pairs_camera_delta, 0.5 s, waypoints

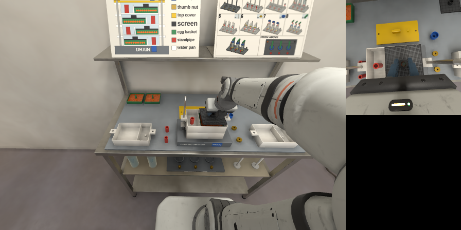R 188 -9 598, 0 29 96, 100 1 0, 25. Base. Head 1 43. Camera 572, 0 -73 -68

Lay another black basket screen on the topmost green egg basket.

position x=+0 y=+7 z=+5 rotation rx=-0.1 ry=+0.0 rz=+0.0 grip=-25 | base forward=+0 left=+0 turn_left=+0.0
